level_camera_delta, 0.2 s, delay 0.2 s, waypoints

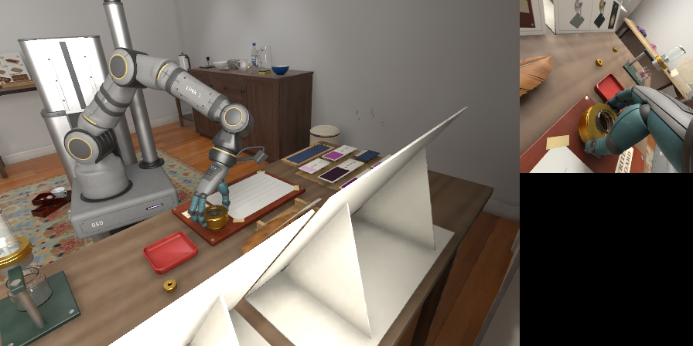R -120 365 522, 1 100 0, -70 1 -72, 51, tips 12 7 104, 18 71 105, 3 70 105. Base. Camera 1144, -2 45 89, 100 5 0

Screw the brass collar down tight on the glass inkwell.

R501500501501585501486t505526496i500484498m501493499 B500499500
